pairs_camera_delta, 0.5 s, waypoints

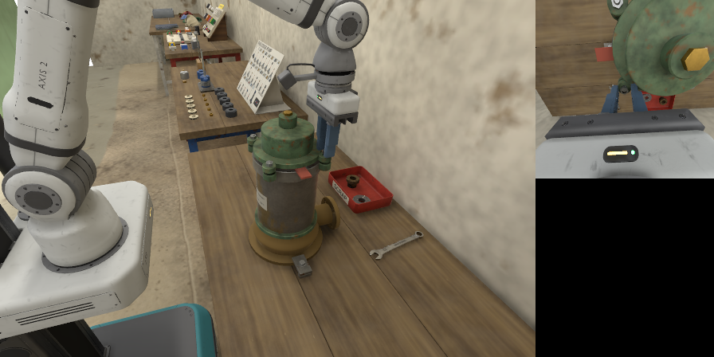R 118 -63 582, 2 81 58, -32 -55 77, 22. Base. Camera 582, -2 -82 -58

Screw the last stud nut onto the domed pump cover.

position x=+1 y=-1 z=-1 rotation rx=-0.6 ry=-30.8 rz=-21.8 | base forward=+1 left=+0 turn_left=+0.0
